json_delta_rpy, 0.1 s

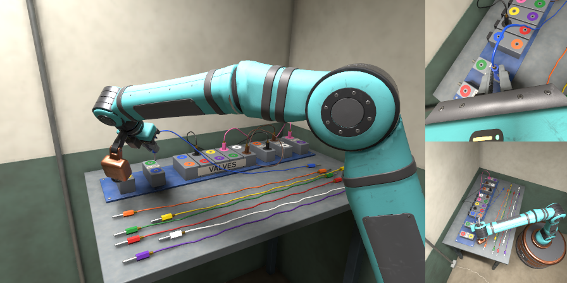R 841 251 140, 40 -55 -73, -80 -60 0, 14. Base. Camera 11 512 452, 82 -48 -32, -50 -86 0

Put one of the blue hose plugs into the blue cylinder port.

{"arm": {"position": {"x": 0.1, "y": 0.0, "z": -2.4}, "grip": 0.00}}
